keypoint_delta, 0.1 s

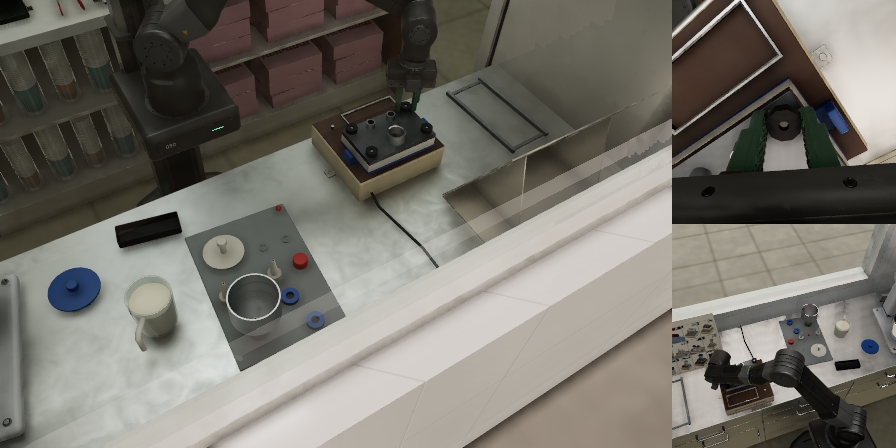R 203 969 1104, 0 100 1, 100 0 1, 28. Base. Camera 1099, 3 80 60, 100 -3 0

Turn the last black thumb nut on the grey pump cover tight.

R500500500530499510470499489 B500500500
